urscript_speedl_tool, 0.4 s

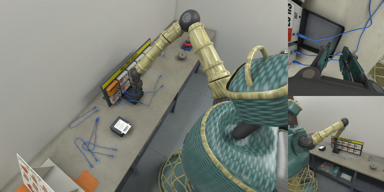R -91 992 772, 0 100 1, 89 0 -45, 32. Base. Camera 1912, -3 81 59, 100 4 0

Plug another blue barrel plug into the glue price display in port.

speedl(in_tool([0.000, 0.009, 0.066, 0.01, -0.02, 0.19]), a=5)
rq_move(183)
set_base([0.000, 0.000, 0.000])
